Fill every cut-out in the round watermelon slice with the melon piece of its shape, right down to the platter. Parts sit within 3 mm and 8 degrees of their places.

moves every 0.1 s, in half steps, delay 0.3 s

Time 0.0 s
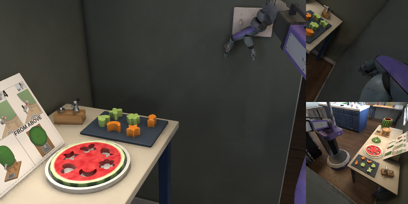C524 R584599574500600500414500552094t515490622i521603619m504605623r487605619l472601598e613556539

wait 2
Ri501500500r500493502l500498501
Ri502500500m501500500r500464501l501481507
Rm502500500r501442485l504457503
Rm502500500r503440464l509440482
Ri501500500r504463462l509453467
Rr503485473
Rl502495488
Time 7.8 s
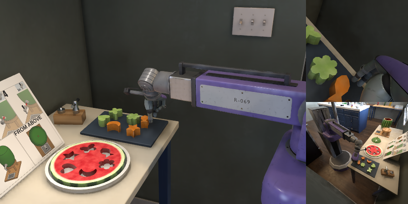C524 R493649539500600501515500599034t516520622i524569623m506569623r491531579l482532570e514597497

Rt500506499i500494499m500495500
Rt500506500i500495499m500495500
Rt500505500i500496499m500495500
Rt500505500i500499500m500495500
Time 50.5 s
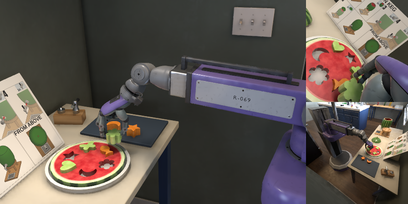C524 R460635481500600501400500496047t515517622i523583623m506575623r492528567l484531559e511586476

R493526463498488500500
R499518487
R500508498498498501500
hold
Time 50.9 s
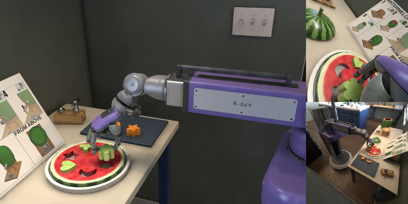C524 R457640467500600501402500481047t515517622i523583623m506575623r492528567l484531559e507590467

hold
hold
hold
hold
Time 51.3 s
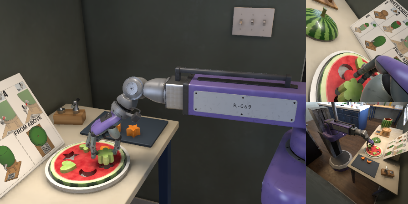C524 R457641466499600500402499480047t515517622i523583623m506575623r492528567l484531559e507591468

R503498503
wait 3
R502504500498500500500
R501510502494500499500
R501514502
R501512502
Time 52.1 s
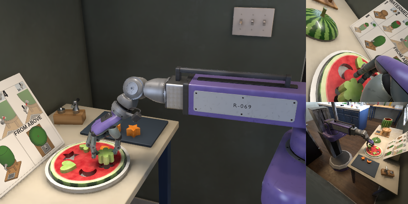C524 R457642467499600500402499480047t515517622i523583623m506575623r492528567l484531559e508591468

R502510500
R502508500
R502506500
R502506500
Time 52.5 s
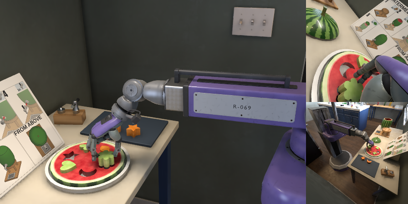C524 R457644467500600497402499480047t515517622i523583623m506575623r492528567l484531559e507594469

hold
hold
hold
R502504500
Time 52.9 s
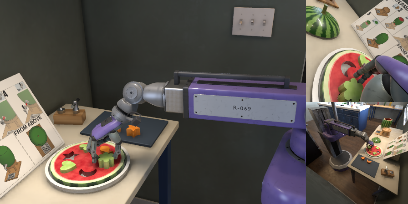C524 R457646467500600497402499480047t515517622i523583623m506575623r492528567l484531559e507595469

R502510500
R501514502
R501512502t500504499m500496499
R502508500t500501500m500499500r500500499
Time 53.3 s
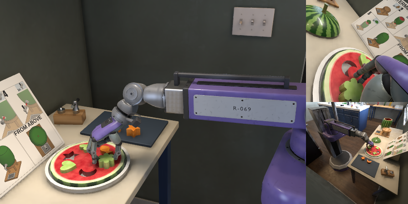C524 R457648467500600497402499480047t515517622i523583623m506575623r492528567l484531559e507596469

R502504500t500499500m500501500r500499500
Ri500501500r499500500
Rt500499500i500502500m500501500r500501500
Rt500499500i500502500m500501500r500501500
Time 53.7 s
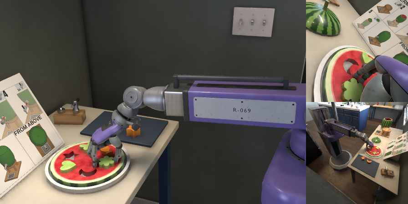C524 R457650467500600497402499480048t515516622i523583623m506575623r492528567l484531559e507598469

Rt500496500i500503500m500504500r500500499
Rt500492500i500505499m500509500r500500503l500500502
Rt499491500i500505499m500513500r499502505l500499505
Rt499492500m500512499r499501506l499501508
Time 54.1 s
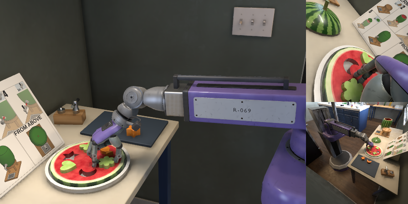C524 R457650467500600498402499480051t516515622i524586623m507577623r492528568l484531559e507598469

R502492500t499494500i500501500m500506500r499502505l499501505
R502478500t500499500i500497500m500499500r500502505l499502508
R506464510500502500500t500506500i500494500m500493500
R512452528500504500500t500510500i500491500m500490500l500501504
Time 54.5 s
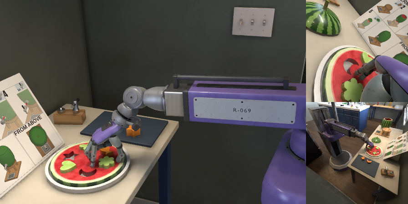C524 R457649467500600498402500480070t515506622i524591623m507590622r491530574l482531565e507597469

R518454554500504500500t500510500m500490500
R526468577500506500500t500507500i500493500m500495500
R531486592500508500500t500500501i500498500m499500500
R533494599502508500500t500499500i500496500m500498500r500499498l501500499
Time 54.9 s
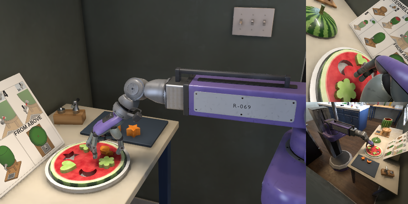C524 R459641472500600498402500482052t515514622i524582623m507580623r492532578l482532570e509591473

R534498597502508499500t500496500i500499500m500499500r500499500l500500501
R534498597502510499500t500500499i500498500m500498500
R534500597502510500500t500501500i500500501m500501500l500501501
R534500597502508500500t500505500i500498500m500498500r500500498l501500499
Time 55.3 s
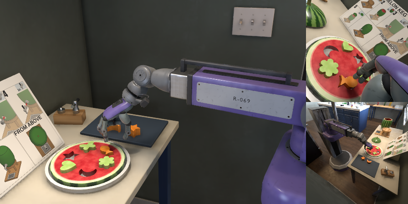C524 R465639491500600498401500487048t515515622i524578623m506578623r492531578l482532570e514589487

R532502595502508499500t500499500i500499500m500499500r500500499l500501500
R530506594504508499500t500502500
R527512575502506499500t500502500i500499500
R518516544502504500500t501507499i500497499m500497499r500499496l501499497
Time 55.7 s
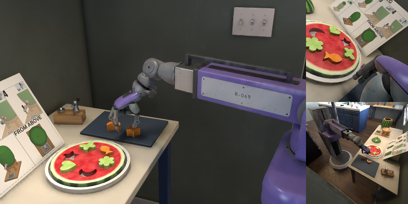C524 R472640511500600499400500494045t515517622i523576623m506577623r492531578l482532570e519590502

R508514518t500500501i500501500m500501500r499500500l501500501
Rt500499500r500500501
Rl500501502
hold
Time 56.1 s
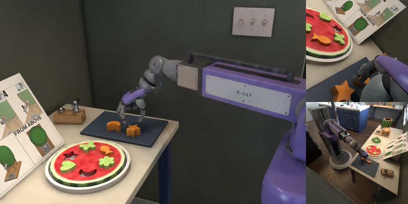C524 R475643522500600500400500497040t515520622i523574623m506575622r491531576l482532569e522592510

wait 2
R502508500
R502518500
R502524499
R502522499t500502500i500498500m500499500
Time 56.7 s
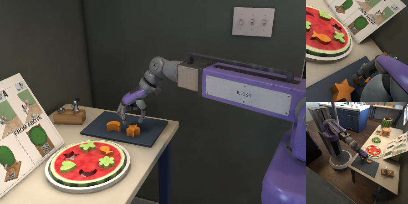C524 R475643522500600500400500497044t515518622i524577623m506577623r492531578l481533570e522593510

R500516500t500503500l501500500
R500508500t500508499i500496500m500497500r500499497l501499498
R502504500t500499500i500499500m500501500r499500500l501500500
Rt500498501i500501500m500499501l500500501
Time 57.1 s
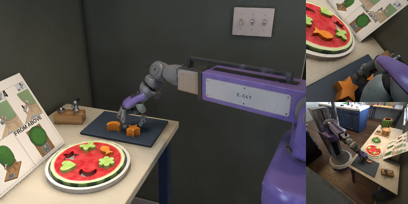C524 R475648522500600500400500497043t515519622i523576623m506577622r492531578l481533570e522596510

Rt500500501i500496500m500498501r500501501
Rt500504500i500494500m500495500
Rt500505500i500493500m500494500
Rt500505500i500493500m500494500
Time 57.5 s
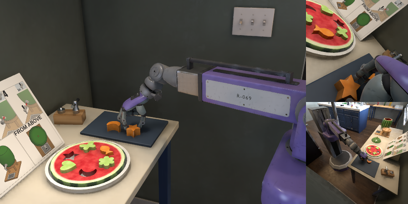C524 R475649522500600500400500497040t515520622i524575623m506576623r491531578l482532570e522597510

Rt500504500i500493500m500494500
Rt500502499i500498499m500498499
Rt500507498i500497499m500497498r500499497l501500498
Rt501510497r500499496l502499496
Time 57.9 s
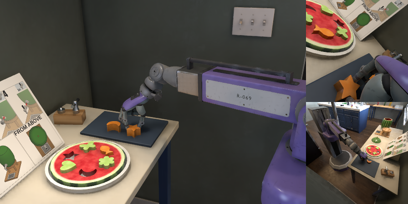C524 R475649522500600500400500497030t515524622i524567623m506570624r492532578l482532571e522597510

Rt501510498i499495499m500495499r500499496
Rr500499496l502499496
Rr500499496l501499496
Rr500499496l501499496
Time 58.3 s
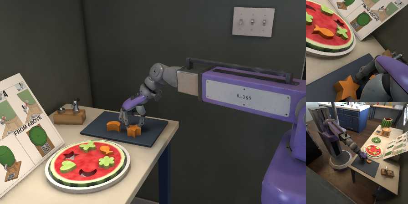C524 R475649522500600500400500497028t515525622i524566623m507570623r492531576l483531568e522597510

Ri500496499r500499496l501500497
R500496498r500499496l501500498
R500484498r500499496l500500498
R500470498
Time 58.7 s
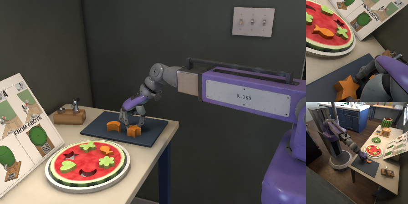C524 R475649522500600500400500497028t515525622i523566623m507569623r492530572l483530563e522597510

R495452495500504500500r500500497l500501499
R484442488500508500500
R463448468500520500500
R442462451500530500500r500500497
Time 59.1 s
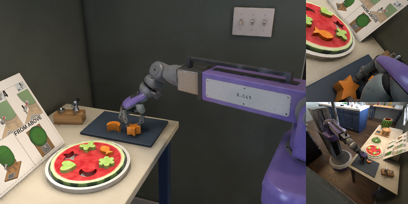C524 R475645521500600500400500497028t515525622i524566623m507569623r492529568l483530560e521593509

R429480439500536500500
R425492438500538500500
R423496436500538502500
R422498433501538502500
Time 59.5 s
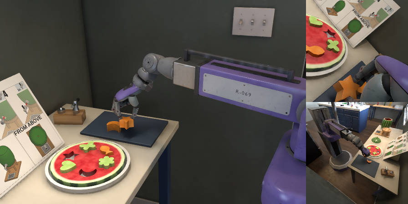C524 R466636514500600500401500513028t515525622i524566623m507569623r492529567l483531559e513586498

R424498434501538502500
R424498434500538500500
R423498436500540502500
R423502436500538502500
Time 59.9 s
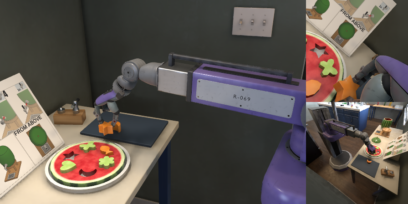C524 R450636501500600500408500539028t515525622i524566623m507569623r492529566l483531559e498586481

R430512440500536502500
R441524448500530500500
R463526468502520500500
R484520488
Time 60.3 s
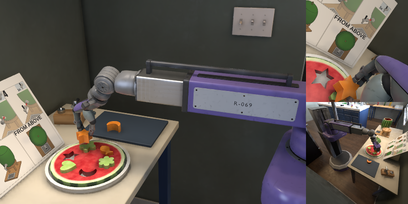C524 R434636488500600500422500562028t515525622i524566623m507569623r492529566l483531559e480587465

R499512498500502502500
hold
hold
hold
